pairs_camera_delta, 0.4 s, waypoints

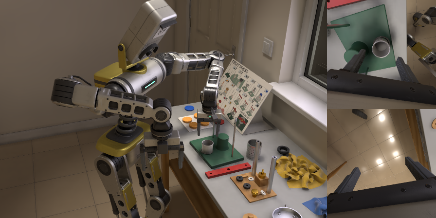R -5 186 1223, 1 87 49, 100 -5 7, 110. L 212 114 1758, 1 88 48, -100 -3 8, 76. Base. Camera 1074, -1 -88 -48

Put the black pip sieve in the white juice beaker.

R: position x=+0 y=+0 z=+0 | L: position x=+0 y=-13 z=-7 rotation rx=-0.3 ry=-32.7 rz=-18.1 | base forward=+0 left=+0 turn_left=+0.0
